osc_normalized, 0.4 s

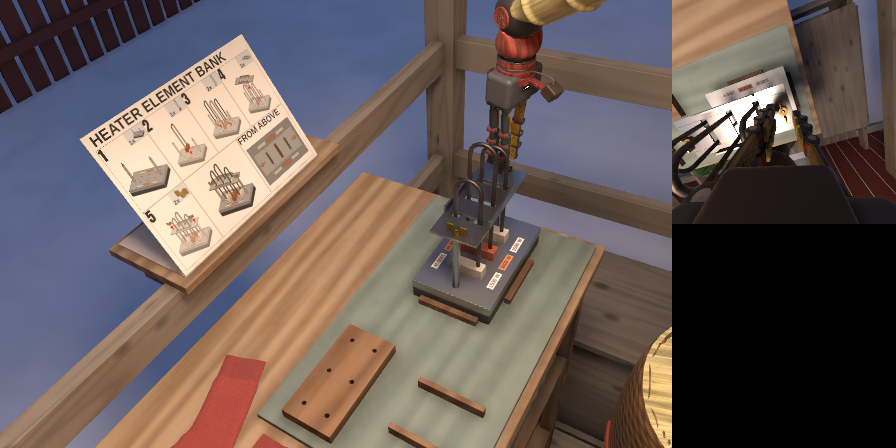R 451 -368 235, 2 -1 -100, -49 -87 -1, 27. Camera 321 606 936, 35 -67 -66, -92 -37 -12

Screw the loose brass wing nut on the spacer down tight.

[-0.480, 0.071, 0.233, -0.096, -0.405, 0.002, 0.59]
